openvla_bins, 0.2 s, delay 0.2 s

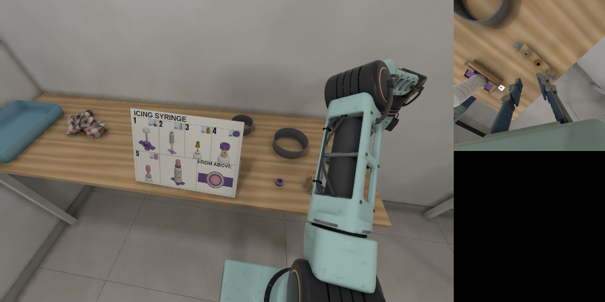R 522 -13 777, -1 66 75, 68 -55 49, 40. Base. Camera 699, 0 -65 -76

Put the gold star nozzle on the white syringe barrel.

129 132 141 128 121 119 74 128 128 128
